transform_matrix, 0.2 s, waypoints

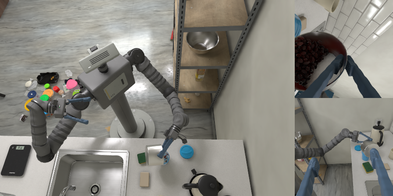R 217 -248 1369, 63 69 -35, 75 -66 5, 124. L 626 -119 1140, 22 -97 -8, 37 1 93, 2. Camera 832 -267 2364, -38 26 -89, 70 71 -9
right matrix: 0.199 0.747 0.634 0.217 0.291 -0.663 0.690 -0.248 0.936 0.047 -0.350 1.369; gripper: 0.124
left matrix: 0.904 0.369 0.218 0.626 0.231 0.009 -0.973 -0.119 -0.361 0.929 -0.077 1.140; gripper: 0.002

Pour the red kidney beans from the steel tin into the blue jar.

right matrix: 0.199 0.747 0.634 0.217 0.291 -0.663 0.690 -0.248 0.936 0.047 -0.349 1.369
left matrix: 0.880 0.423 0.215 0.632 0.201 0.077 -0.977 -0.111 -0.430 0.903 -0.017 1.140; gripper: 0.001
